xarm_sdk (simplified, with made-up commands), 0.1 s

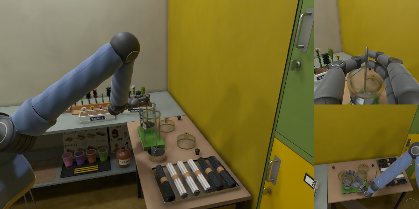R 853 -438 1045, 95 -30 -2, -30 -95 0, 2, tips 0 -13 176, 15 11 178, -15 11 178. Base. Camera -431 -1077 1603, 84 36 -39, 39 -92 -2
arm.set_servo_cartesian([852.6, -438.4, 1044.7, 176.5, -88.7, -13.8])
arm.set_gripper_position(9)
arm.move_thumb(0.0, -13.0, 175.7)
arm.move_index(15.2, 11.0, 177.7)
arm.move_middle(-15.2, 11.4, 177.7)
base.move(0.0, 0.0, 0.0)

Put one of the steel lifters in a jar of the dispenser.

arm.set_servo_cartesian([851.5, -442.0, 1046.9, 176.6, -88.6, -11.5])
arm.set_gripper_position(0)
arm.move_thumb(0.0, 6.4, 165.8)
arm.move_index(15.2, -5.8, 169.9)
arm.move_middle(-15.2, -4.7, 170.6)
base.move(0.0, -0.2, 0.0)
